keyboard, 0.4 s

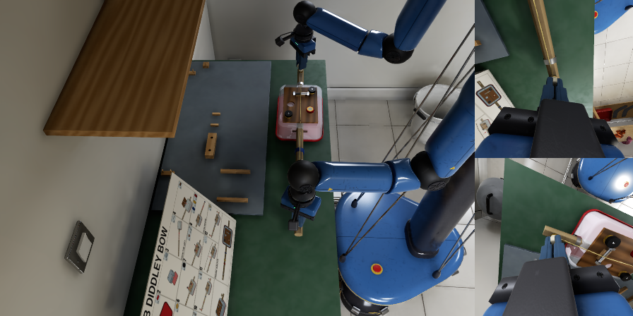R 161 1041 1195, 0 100 0, 45 0 -89, 7. L 95 1044 546, 0 100 0, 88 0 -48, 7. Base. Camera 1142, -6 80 59, 100 8 0

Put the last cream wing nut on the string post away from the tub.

R> d1 w1 e30 x7 L> d1 s1 e30 x6
